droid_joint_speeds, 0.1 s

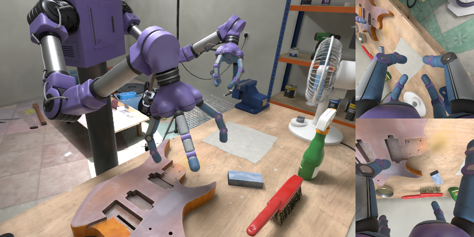R joints 34 33 92 78 -132 24, 676 -490 153, 35 -6 -93, 86 40 30, 165, tips 0 -93 179, 146 0 158, 0 91 179, -146 0 157. L joints 48 -10 74 94 -153 55, 690 25 178, 0 -55 -84, -86 43 -28, 64, tips 0 42 179, 42 0 179, 0 -42 179, -42 0 179. Camera 808 -1003 504, -28 85 -45, 95 32 2

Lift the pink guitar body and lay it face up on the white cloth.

[-0.22, 0.26, 0.17, 0.26, 0.02, -0.47, 0.24, 0.000, 0.027, 0.001, 0.000, 0.000, 0.000, 0.000, -0.035, 0.000, 0.000, 0.000, 0.000, 0.01, 0.02, -0.02, 0.03, 0.01, 0.95, 0.67, 0.000, 0.000, 0.000, 0.000, 0.000, 0.000, 0.000, 0.000, 0.000, 0.000, 0.000, 0.000]
